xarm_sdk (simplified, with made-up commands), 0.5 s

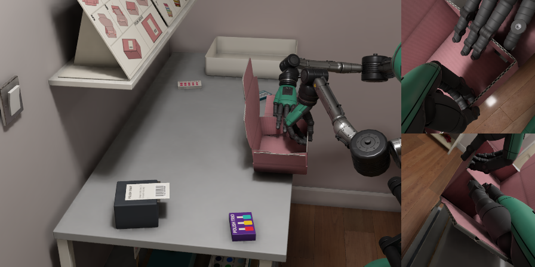R 473 -289 816, 4 15 -99, 21 97 16, 28, tips 56 104 74, 27 143 97, 6 150 106, -18 146 96, -30 100 104. L 446 -128 849, -39 14 -91, -83 36 42, 0, tips 18 -38 123, 22 -53 125, 4 -51 124, -12 -46 120, -28 -50 109. Base. Camera 809 1493 1706, -2 -89 -45, -100 3 -2
right.set_servo_cartesian([473.5, -289.0, 815.5, 170.9, 0.5, 167.8])
right.set_gripper_position(249)
right.move_thumb(55.6, 103.6, 74.4)
right.move_index(26.6, 143.3, 96.5)
right.move_middle(5.7, 150.2, 106.1)
right.move_ring(-17.8, 145.7, 96.3)
right.move_little(-29.6, 100.0, 104.4)
left.set_servo_cartesian([446.1, -127.8, 849.3, 155.4, -1.4, -112.7])
left.set_gripper_position(0)
left.move_thumb(17.8, -38.5, 123.4)
left.move_index(22.4, -53.0, 125.2)
left.move_middle(4.4, -51.3, 124.0)
left.move_ring(-12.1, -46.3, 120.3)
left.move_little(-27.7, -50.1, 109.1)
base.move(0.0, 0.0, 0.0)

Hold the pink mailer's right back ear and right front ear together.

right.set_servo_cartesian([471.7, -288.9, 813.2, 170.8, 0.8, 168.5])
right.set_gripper_position(247)
right.move_thumb(55.6, 103.6, 74.3)
right.move_index(26.8, 143.3, 96.9)
right.move_middle(5.6, 152.3, 102.5)
right.move_ring(-17.8, 145.0, 96.9)
right.move_little(-38.5, 108.5, 99.3)
left.set_servo_cartesian([446.6, -126.9, 846.2, 154.0, -1.5, -112.7])
left.set_gripper_position(3)
left.move_thumb(16.1, -73.4, 104.5)
left.move_index(18.9, -33.0, 115.2)
left.move_middle(4.7, -42.8, 119.9)
left.move_ring(-11.8, -45.1, 119.6)
left.move_little(-27.7, -50.6, 109.1)
